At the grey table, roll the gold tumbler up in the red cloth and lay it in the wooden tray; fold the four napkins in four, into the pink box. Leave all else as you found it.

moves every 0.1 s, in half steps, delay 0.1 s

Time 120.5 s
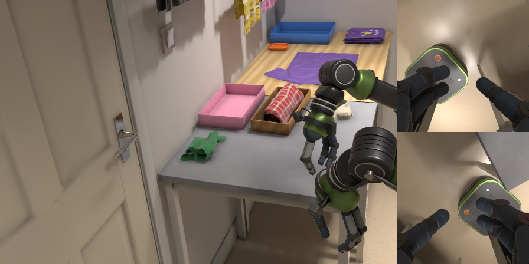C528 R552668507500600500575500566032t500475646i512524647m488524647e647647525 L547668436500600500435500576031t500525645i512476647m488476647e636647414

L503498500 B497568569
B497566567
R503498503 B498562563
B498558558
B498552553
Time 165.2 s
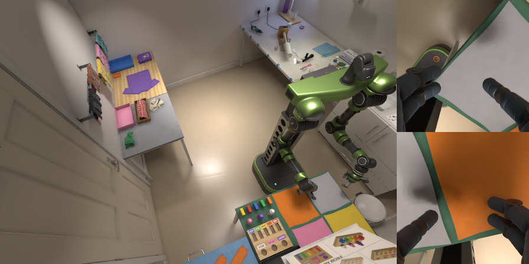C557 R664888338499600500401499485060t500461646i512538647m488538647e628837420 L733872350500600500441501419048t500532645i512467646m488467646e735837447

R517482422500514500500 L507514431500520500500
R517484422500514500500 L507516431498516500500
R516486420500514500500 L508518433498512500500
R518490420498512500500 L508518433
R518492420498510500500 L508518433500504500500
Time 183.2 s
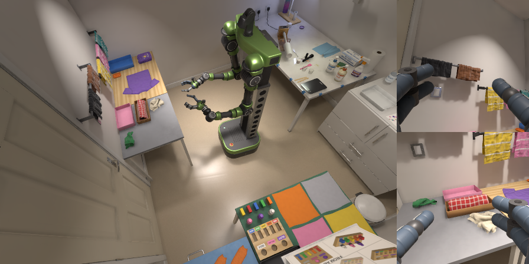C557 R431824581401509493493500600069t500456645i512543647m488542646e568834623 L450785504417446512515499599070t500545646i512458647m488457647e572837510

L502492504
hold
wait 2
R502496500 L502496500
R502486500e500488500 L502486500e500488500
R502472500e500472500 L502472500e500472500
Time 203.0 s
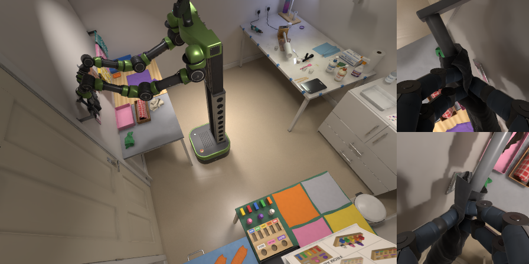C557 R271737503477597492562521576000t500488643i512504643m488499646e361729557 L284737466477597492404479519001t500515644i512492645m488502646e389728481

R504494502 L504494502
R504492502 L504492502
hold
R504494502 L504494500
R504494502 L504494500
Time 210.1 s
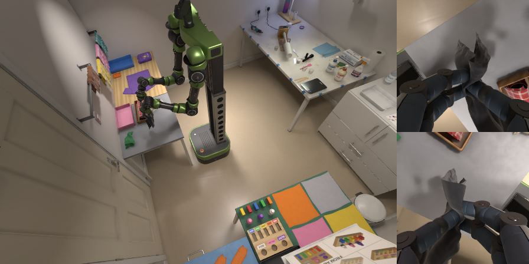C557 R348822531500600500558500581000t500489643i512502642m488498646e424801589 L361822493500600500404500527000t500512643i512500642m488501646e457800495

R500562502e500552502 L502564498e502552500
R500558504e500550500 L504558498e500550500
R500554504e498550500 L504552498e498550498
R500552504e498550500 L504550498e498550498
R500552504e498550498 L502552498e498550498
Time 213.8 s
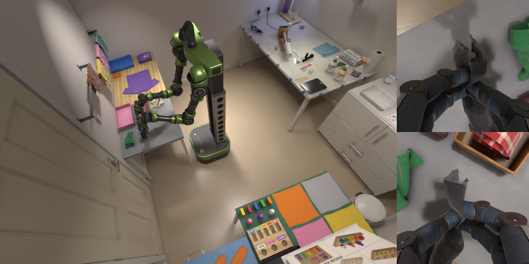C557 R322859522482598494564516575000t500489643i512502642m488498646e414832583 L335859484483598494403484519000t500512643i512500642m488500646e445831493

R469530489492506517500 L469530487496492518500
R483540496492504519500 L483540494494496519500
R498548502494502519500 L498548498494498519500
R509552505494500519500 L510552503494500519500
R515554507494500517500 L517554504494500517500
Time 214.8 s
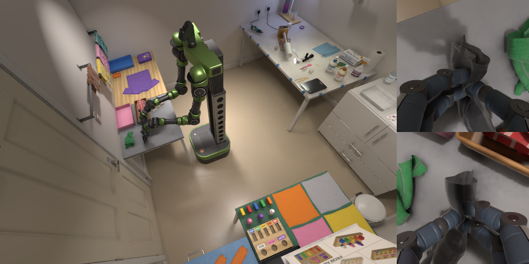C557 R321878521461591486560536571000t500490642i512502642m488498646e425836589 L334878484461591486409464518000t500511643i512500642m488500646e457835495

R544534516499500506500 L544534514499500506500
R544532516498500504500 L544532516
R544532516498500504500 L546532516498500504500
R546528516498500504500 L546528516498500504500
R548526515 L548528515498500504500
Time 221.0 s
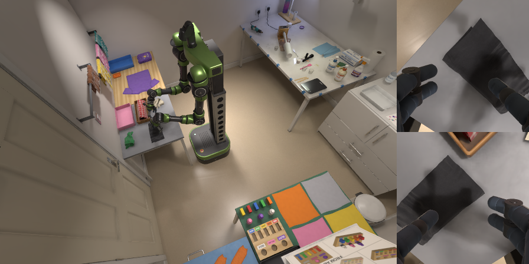C557 R348863535487599495533509594057t500462645i512537647m488537647e433837595 L365863489487599495414491551063t500541645i512460647m488461647e467837495

R503504468503478494500t500502500i500498500m500498500 L505488473499496506500
R502508458505472491500t500511498i500491499m500491499 L507486465499494508500
R501512452505466491500t500496501i500501500m500501500 L508482459499494508500
R501518448505464491500 L510482457499494508500
R501524448505462489500 L510482455499492508500
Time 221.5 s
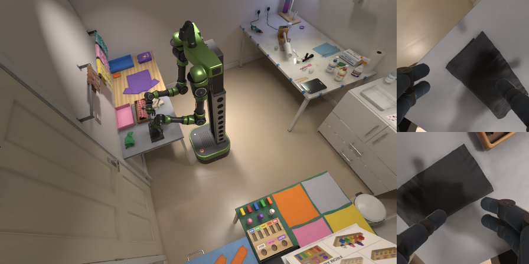C557 R348865527493600497514504599042t500470645i512530646m488530646e426836591 L365860482482598494413487548079t500549645i512452647m488453647e469837495

R501530448505462489500 L508482455499492508500
R501536450505462491500 L508482455499492508500
R501544452504464496500 L508482455499494508500
R500550458502466496500 L508482457497494510500
R500554464500468498500 L508480457497492510500
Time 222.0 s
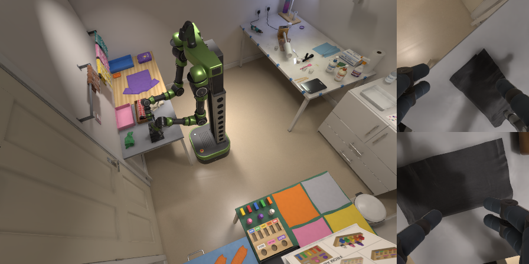C557 R348873516499600501486499599049t500466645i512532646m488532646e416833583 L367856472477597493412482543079t500549645i512452647m488453647e471838494

R501558472500472500500 L508482457497492508500
R502556480500478500500 L508482459499494508500
R501554488500484500500 L508484463499494508500
R499548492498490500500 L507486467499494508500
R500544496 L505488473
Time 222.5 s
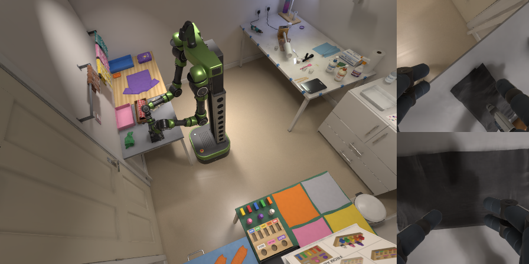C557 R348886510500600501468499595049t500466645i512532646m488532646e412830578 L368853462470595490411476539079t500549645i512452647m488453647e473838494

R502536500 L506488477498496504500
R502530502 L504490482498496504500
R502522502 L505492485
R502516502 L503496490500498502500
hold
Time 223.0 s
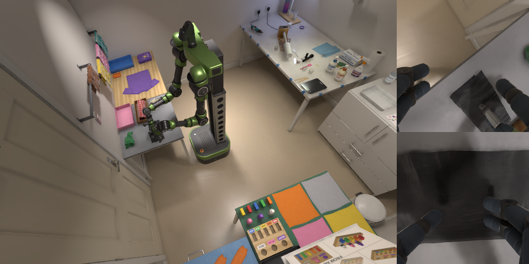C557 R348893509500600500467500594049t500466645i512532646m488532646e411830578 L369851457468594489411474536079t500549645i512452647m488453647e473838494

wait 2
L502498502
hold
L502496502
R500498504
hold
L502498502
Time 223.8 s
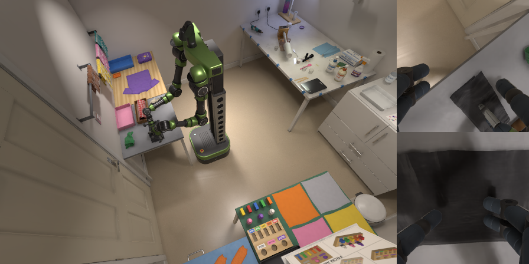C557 R348894510500600500467500594049t500466645i512532646m488532646e411830578 L369850457468594489411473536079t500549645i512452647m488453647e473838493

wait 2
R502502500
R502508500
R502514500
R502516502
R502514502
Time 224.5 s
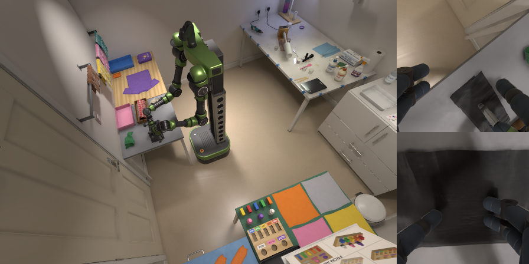C557 R348895510500600500467500594049t500466645i512532646m488532646e411830578 L369850457468594489411473536079t500549645i512452647m488453647e473838493

R502510502
R500508502
hold
R500506502i500501501m500501501
R502504502
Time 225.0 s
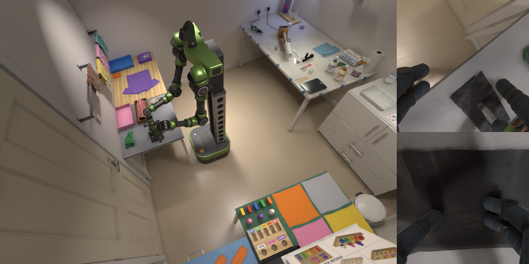C557 R348897510500600500467500594049t500466645i512532646m488532646e411829577 L369850457467594489411473536079t500549645i512452647m488453647e473838493

hold
hold
hold
Rt500504500i500496500m500496500
Rt500505500i500495500m500495500
hold
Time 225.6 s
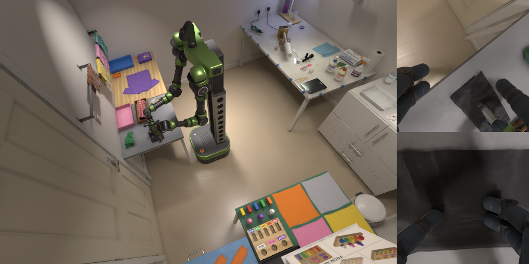C557 R348897510500600501467499594049t500466645i512532646m488532646e411830577 L369850457468594489411473536079t500549645i512452647m488453647e473838493

Rt500505500i500495500m500495500
R502504502t500505500i500495500m500495500
Rt500505500
Rt500505500i500496500m500496500
Rt500505500i500496500m500496500
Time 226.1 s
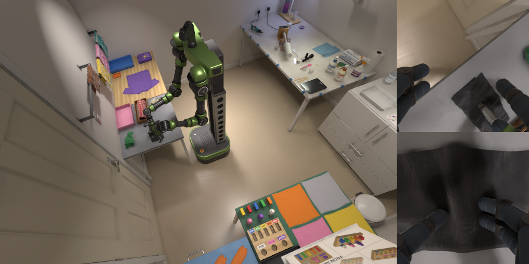C557 R348897510500600500467500594036t500473645i512526646m488526646e411830577 L369850457468594489411473536079t500549645i512452647m488453647e473838493

Rt500505500i500496500m500496500
Rt500505500i500496500m500496500
Rt500504500i500496500m500496500
Rt500504500i500496500m500496500
Rt500504500i500496500m500496500
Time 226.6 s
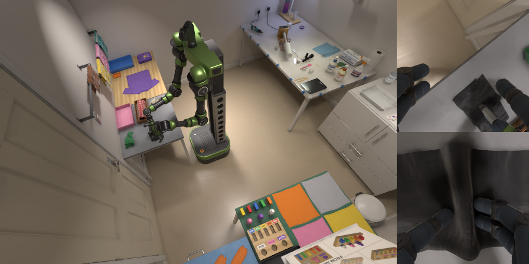C557 R348897509500600500467500594024t500480645i512521646m488521646e411830577 L369850457468594489411473536079t500549645i512452647m488453647e473838493

Rt500504501i500496501m500496501
R502506504t500504501m500496501
Rt500504500i500496500m500496500
R502506504t500506500i500495500m500495500
Rt500506500i500495500m500495500
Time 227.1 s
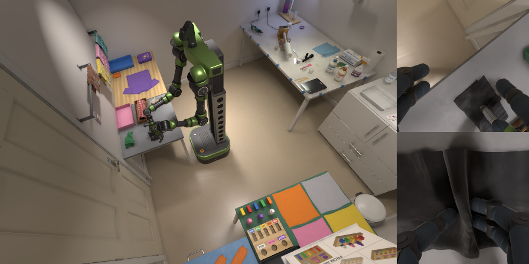C557 R348897509500600500467500594014t500485646i512516647m488516647e411830577 L369850457468594489411473536079t500549645i512452647m488453647e473838493

R502504502t500505500i500495500m500495500
Rt500505500i500495500m500495500
Rt500505500i500495500m500495500
Rt500505500i500495500m500495500
R502506504t500501500i500495500m500495500
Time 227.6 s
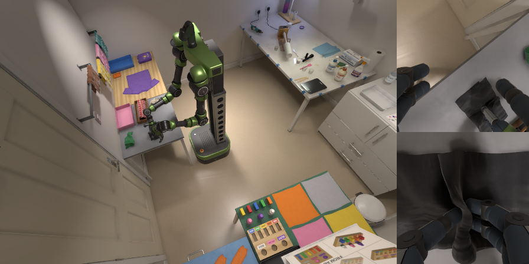C557 R348897509500600500467500594001t500492646i512510647m488510647e411830577 L369850457468594489411473536079t500549645i512452647m488453647e473838493

R502506504i500494499m500494499
R502506504i500493499m500493499
Rt500501499i500499499m500493499
R502504502t500506497i500495498m500495498
Rt500517492i500488494m500488494
Rt500525486i500481491m500482490
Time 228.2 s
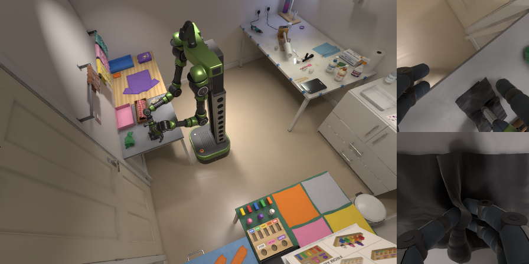C557 R348896510500600500467500594000t500490646i512508647m488506647e411830577 L369850457468594489411473536079t500549645i512452647m488453647e473838493

Rt500528484i500479489m500479489
hold
R502504504t500527484
Rm500480489
hold
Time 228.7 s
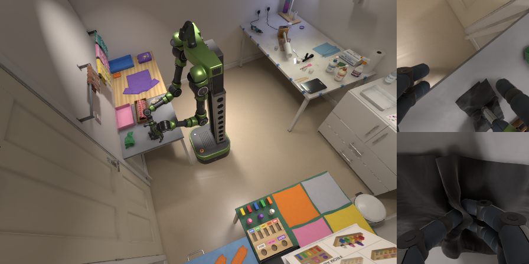C557 R348897509500600500467500594000t500493645i512506646m488505647e411830577 L369850457468594489411473536079t500549645i512452647m488453647e473838493

hold
R502506502
hold
hold
R502504504
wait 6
R502506502
hold
hold
R502504504
hold
hold
hold
hold
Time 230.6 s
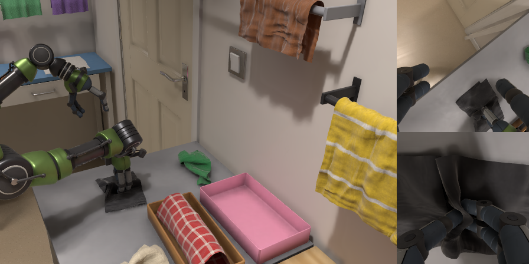C528 R444695518500600500550500414000t500493645i512506646m488505647e396627440 L414648566530594517595473481079t500549645i512452647m488453647e319636511

hold
R498500498
R498496498
R498490498
R498482498
R498474498
R498468498
R498462498
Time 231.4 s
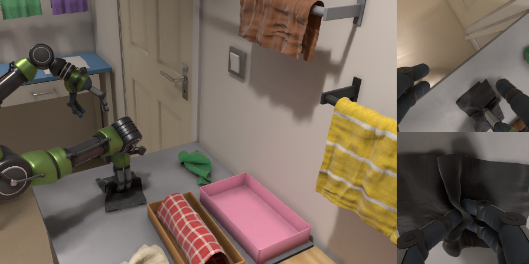C528 R444691518500600500550500414000t500493645i512506646m488505647e395628440 L414648566530594517595473481079t500549645i512452647m488453647e319636511

R498458498
R498454498
R500448498
R500446498
R498444500
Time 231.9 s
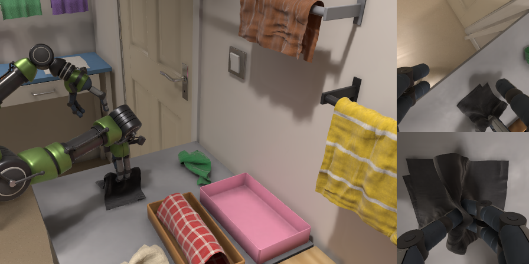C528 R444682518500600500550500414000t500493645i512506646m488505647e395628439 L414648566530594517595473481079t500549645i512452647m488453647e319636511

R498444500
R498444500
R498444498
R498446498
R500450498
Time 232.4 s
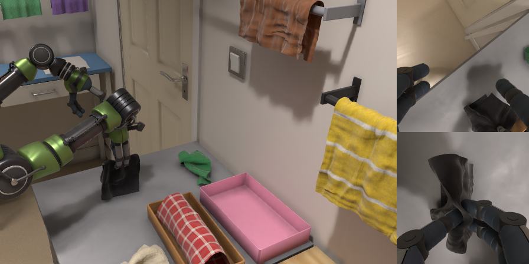C528 R444670518500600500550500414000t500493645i512505646m488505647e395628440 L414648566530594517595473481079t500549645i512452647m488453647e319636511

R500454498
R500460498
R498468500
R498476498
R498482498
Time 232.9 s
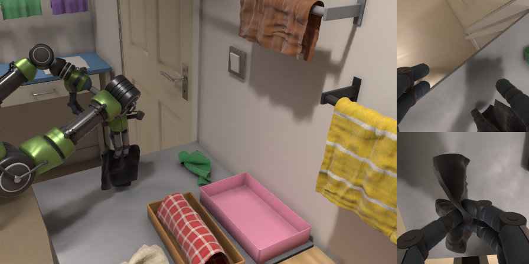C528 R444661518500600500550500414000t500493645i512505646m488505647e397627441 L414648566530594517595473481079t500549645i512452647m488453647e319636511

hold
hold
hold
hold
hold
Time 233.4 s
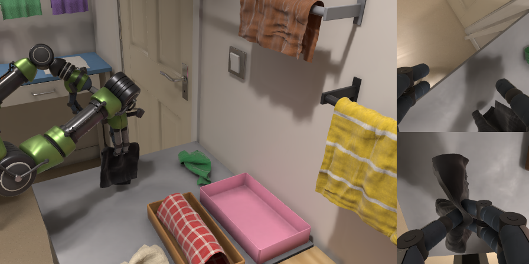C528 R444659518500600500550500414000t500493645i512505646m488505647e397626442 L414648566530594517595473481079t500549645i512452647m488453647e319636511

hold
hold
hold
hold
R498498500
R502494504
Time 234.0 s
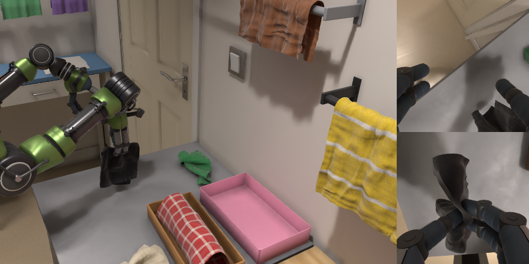C528 R444659518500600500550500414000t500493645i512505646m488505647e397626442 L414648566530594517595473481079t500549645i512452647m488453647e319636511

R505490511504500498500
R510484519508500499500
R516480526510500499500
R521476534512500499500
R524472540514500499500
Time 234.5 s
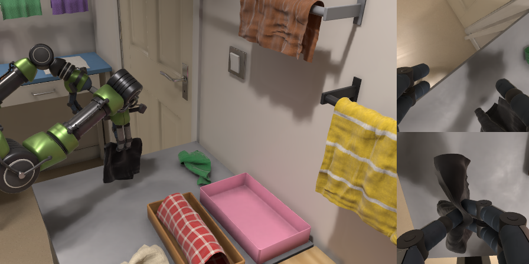C528 R447656522500600504550503414000t500493645i512505646m488505647e398625443 L414648566530594517595473481079t500549645i512452647m488453647e319636511

R526470545516500499500
R526468545518500500500
R522472540516500499500
R519476534514500499500
R514480525510500499500
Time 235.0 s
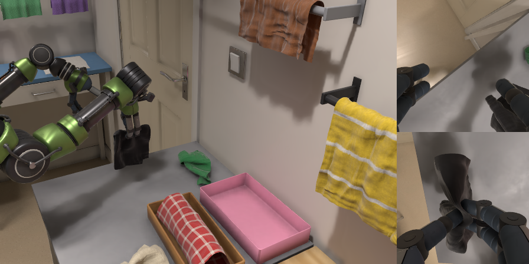C528 R452651532500599516550513415000t500493645i512506646m488505647e403622448 L414648566530594517595473481079t500549645i512452647m488453647e319636511

R510486517508500499500
R505492509
hold
R500496500
hold
hold
